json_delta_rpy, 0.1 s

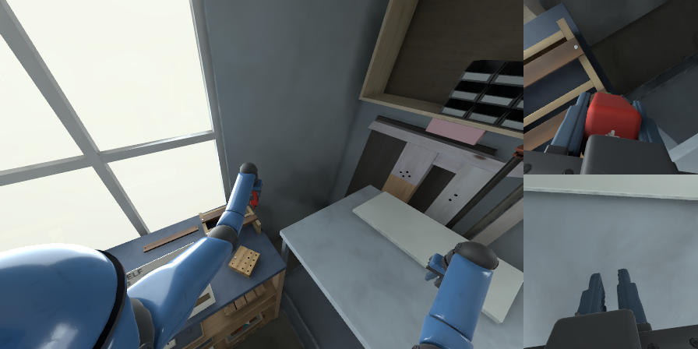R 592 -469 1084, 17 -10 -98, -45 -89 1, 18. L 753 306 1127, 35 4 -93, 15 -99 1, 46. Base. Head 20 37. Camera 105 27 1777, 76 28 -59, 34 -94 0

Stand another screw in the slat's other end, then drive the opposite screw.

{"left": {"position": {"x": 0.1, "y": 0.0, "z": -0.3}, "grip": 0.39}}
